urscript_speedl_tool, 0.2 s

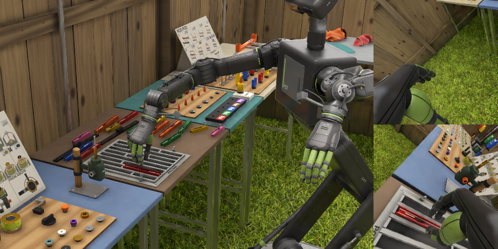R -147 894 1802, -4 100 2, -52 -1 -86, 20, tips 15 29 124, 24 64 126, 6 64 125, -10 40 62, -22 40 57. L 357 696 1352, 0 100 0, 55 0 84, 96, tips 15 12 123, 21 -106 124, 4 -106 125, -13 -107 122, -28 -104 102. Base. Camera 1753, 1 39 92, 100 -1 0

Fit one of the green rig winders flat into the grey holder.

speedl(in_tool([-0.025, -0.118, -0.017, 0.03, 0.03, 0.56]), a=5) # right
rq_move(202) # right
set_thumb([0.000, 0.000, 0.000]) # right
set_index([0.000, 0.000, 0.000]) # right
set_middle([0.000, 0.000, 0.000]) # right
set_ring([0.000, 0.000, 0.006]) # right
set_little([0.002, -0.004, 0.010]) # right
speedl(in_tool([0.000, 0.000, 0.000, 0.00, 0.00, 0.00]), a=5) # left
rq_move(0) # left
set_thumb([0.000, 0.000, 0.000]) # left
set_index([0.000, 0.000, 0.000]) # left
set_middle([0.000, 0.000, 0.000]) # left
set_ring([0.000, 0.000, 0.000]) # left
set_little([0.000, 0.000, 0.000]) # left
set_base([0.000, 0.000, 0.00])
